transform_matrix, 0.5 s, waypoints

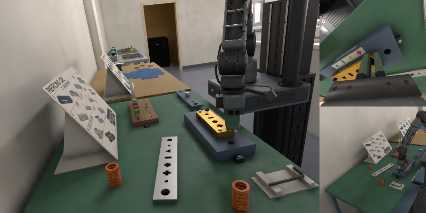R 292 341 78, 0 0 -100, 39 92 0, 12. Base. Camera 592 870 371, -14 -93 -34, -98 19 -11
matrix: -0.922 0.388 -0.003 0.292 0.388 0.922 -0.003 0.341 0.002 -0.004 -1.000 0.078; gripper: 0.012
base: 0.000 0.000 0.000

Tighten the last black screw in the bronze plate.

matrix: -0.012 1.000 -0.002 0.301 1.000 0.012 -0.001 0.346 -0.001 -0.002 -1.000 0.078; gripper: 0.000
